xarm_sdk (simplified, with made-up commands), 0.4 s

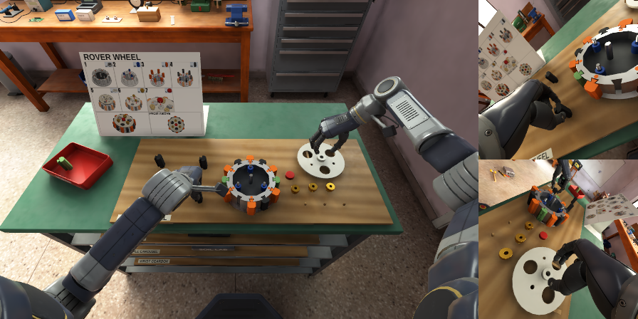R 584 -285 83, 0 1 -100, 0 100 1, 38, tips 15 20 125, 24 73 125, 6 73 125, -10 40 66, -21 39 59. L 431 123 62, 0 0 -100, -100 1 0, 7, tips 15 -35 124, 15 -70 125, 7 -43 74, -10 -40 66, -21 -39 59. Base. Head 0 52. Camera 109 -1 637, 61 0 -79, 0 -100 0
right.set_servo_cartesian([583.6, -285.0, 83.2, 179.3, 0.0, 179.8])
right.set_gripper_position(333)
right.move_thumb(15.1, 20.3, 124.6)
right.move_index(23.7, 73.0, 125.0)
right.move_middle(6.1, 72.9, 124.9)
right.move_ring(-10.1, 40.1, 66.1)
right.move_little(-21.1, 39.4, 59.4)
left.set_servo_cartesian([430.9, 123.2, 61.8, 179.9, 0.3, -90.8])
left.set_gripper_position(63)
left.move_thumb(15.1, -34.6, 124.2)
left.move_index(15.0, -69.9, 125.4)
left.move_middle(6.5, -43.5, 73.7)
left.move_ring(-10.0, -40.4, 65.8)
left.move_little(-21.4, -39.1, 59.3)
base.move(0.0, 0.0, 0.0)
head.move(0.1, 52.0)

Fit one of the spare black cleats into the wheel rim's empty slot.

right.set_servo_cartesian([583.7, -285.2, 83.1, 179.3, 0.0, 179.8])
right.move_thumb(14.8, 20.0, 124.7)
right.move_index(23.8, 73.0, 125.0)
right.move_middle(6.1, 73.0, 124.9)
right.move_ring(-10.2, 40.7, 65.3)
right.move_little(-21.4, 39.4, 58.8)
left.set_servo_cartesian([431.1, 123.3, 95.9, 180.0, 0.3, -90.7])
left.set_gripper_position(0)
left.move_thumb(17.2, -54.0, 117.0)
left.move_index(18.3, -49.8, 120.2)
left.move_middle(6.6, -43.6, 68.4)
left.move_ring(-10.0, -40.4, 61.4)
left.move_little(-20.3, -40.1, 55.0)
base.move(0.1, 0.0, 0.0)
head.move(0.2, 52.0)
